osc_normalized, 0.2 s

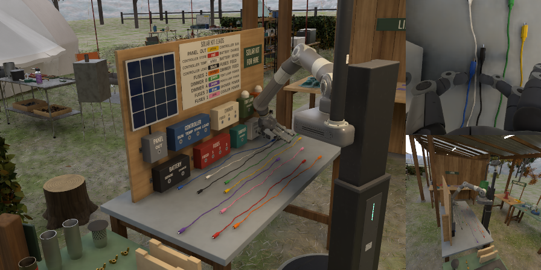R 675 -239 25, 6 -43 -90, -93 -34 11, 22, tips 0 -24 158, 30 125 157, 0 22 160, -30 123 158. Base. Camera -923 1364 851, 78 -53 -33, -57 -82 -4

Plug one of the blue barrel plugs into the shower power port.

[-0.001, -0.010, -0.066, 0.000, 0.004, 0.015, 0.78, 0.000, 0.012, 0.000, 0.000, 0.000, 0.000, 0.000, -0.011, 0.001, 0.000, 0.000, 0.000, 0.000, 0.000, 0.000]
